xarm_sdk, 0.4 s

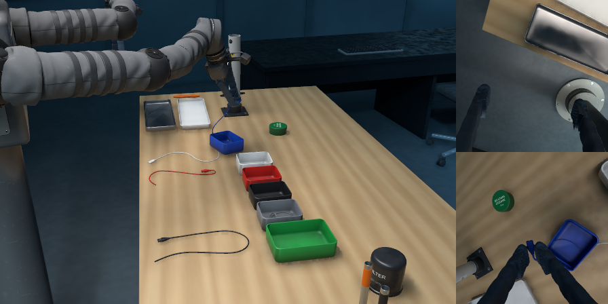R 716 150 157, 39 15 -91, -56 -75 -36, 10. L 441 615 226, 0 0 -100, 0 -100 0, 124. Camera 139 -1207 656, 34 84 -42, 92 -38 -1
right.set_servo_cartesian([716.3, 149.5, 156.8, -158.3, -12.2, -41.5])
right.set_gripper_position(68)
left.set_servo_cartesian([441.1, 614.9, 225.9, -179.9, 0.0, 0.0])
left.set_gripper_position(850)

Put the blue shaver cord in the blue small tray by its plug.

right.set_servo_cartesian([732.6, 67.3, 99.8, -159.0, -13.1, -41.4])
right.set_gripper_position(54)
left.set_servo_cartesian([441.1, 614.8, 226.1, -180.0, 0.0, 0.0])
